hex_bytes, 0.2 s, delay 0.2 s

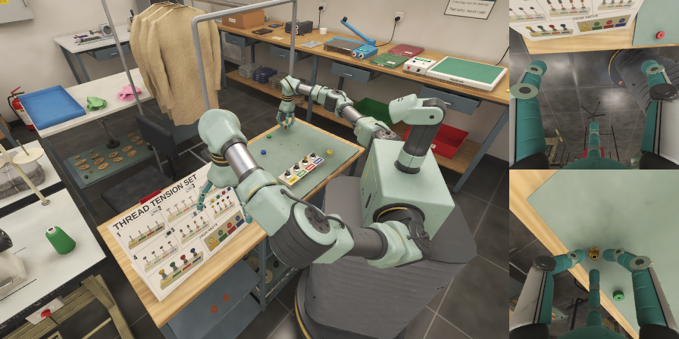R 165 812 1341, 0 100 0, -28 0 -96, 32, tips 0 -24 147, 21 12 147, -20 12 146. L -83 539 486, 0 100 0, 33 0 94, 142, tips 0 82 147, 71 -41 147, -71 -41 147. Base. Camera 1664, -2 66 75, 100 3 0

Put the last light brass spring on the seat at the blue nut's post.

8057FB860800800800C8F80081A8007E67F27FA8137F2800800800800800800800000800800800800800800800800800800800800
